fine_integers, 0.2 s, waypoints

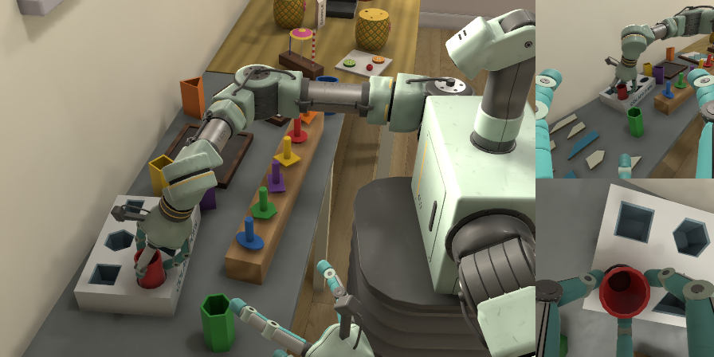R 604 -4 105, 42 -3 -91, -31 -94 -12, 49, tips 0 -33 146, 28 16 146, -28 16 147. L 343 262 301, 63 -77 -14, -69 -63 35, 142, tips 0 82 147, 71 -41 147, -71 -41 147. Base. Camera 332 760 943, 4 -77 -64, -100 -4 -2
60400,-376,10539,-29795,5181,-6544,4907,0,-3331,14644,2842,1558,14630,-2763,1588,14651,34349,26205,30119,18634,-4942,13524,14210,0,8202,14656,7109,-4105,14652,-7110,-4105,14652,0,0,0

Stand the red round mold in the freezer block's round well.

60400,-376,10739,-29796,5180,-6548,5243,0,-3586,14644,2988,1713,14627,-3019,1736,14647,34368,26208,30113,18637,-4955,13534,14210,0,8202,14656,7110,-4106,14652,-7110,-4105,14652,12,6,3
